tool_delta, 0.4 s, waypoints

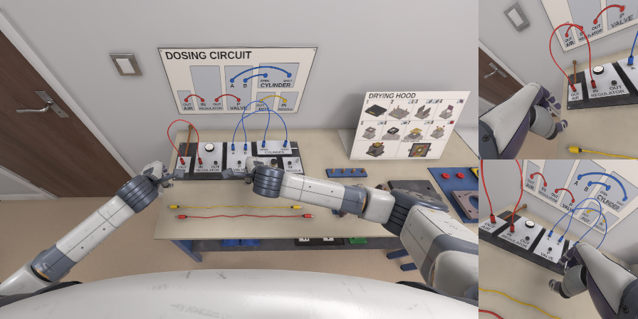R 25 612 351, -19 98 5, 5 -4 100, 14, tips 15 27 125, 15 68 126, 6 43 74, -10 40 66, -21 39 59. L -250 612 342, 12 98 18, 41 12 -91, 14, tips 15 -27 124, 15 -68 125, 7 -44 74, -10 -41 66, -21 -39 60. Base. Head 0 55. Camera 754, 0 82 57, 100 0 0

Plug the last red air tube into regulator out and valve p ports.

R365447487501446496501t500500500i500500500m500500500r500500499l500500500 L494560508501449523501t500500500i500500500m500500500r500500499l500500500 B500500500
